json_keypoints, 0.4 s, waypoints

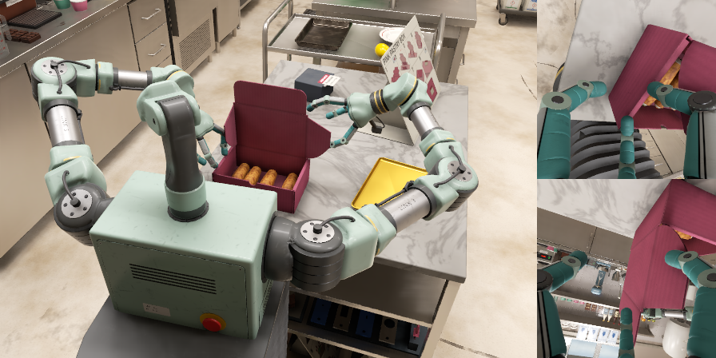R 583 -157 184, 6 85 -53, -97 19 18, 104, tips 0 -60 146, 52 29 146, -53 30 146. L 480 129 85, -1 -37 -93, 81 -55 21, 53, tips 0 37 145, 31 -18 147, -27 -15 143. Base. Camera -523 -270 867, 76 18 -62, 23 -97 0
{"right": {"points": [575.6, -258.5, 247.1, 643.4, -168.3, 172.6, 523.3, -145.1, 195.3], "thumb": [0.0, -60.1, 146.4], "index": [52.4, 29.0, 146.3], "middle": [-52.5, 30.2, 146.3]}, "left": {"points": [480.8, 173.3, 196.9, 509.2, 108.9, 93.0, 450.0, 149.3, 77.6], "thumb": [0.0, 36.9, 145.0], "index": [31.2, -18.1, 146.6], "middle": [-27.3, -14.6, 143.3]}, "base": [0.0, 0.0, 0.000]}

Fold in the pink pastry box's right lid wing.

{"right": {"points": [560.7, -255.4, 226.8, 619.7, -165.7, 144.3, 513.7, -130.9, 201.9], "thumb": [0.0, -60.2, 146.2], "index": [52.5, 31.1, 146.3], "middle": [-52.2, 29.8, 146.4]}, "left": {"points": [482.1, 169.8, 180.5, 509.2, 108.1, 74.0, 445.7, 150.7, 61.3], "thumb": [0.0, 36.8, 146.1], "index": [31.0, -18.0, 146.6], "middle": [-32.3, -18.7, 146.3]}}
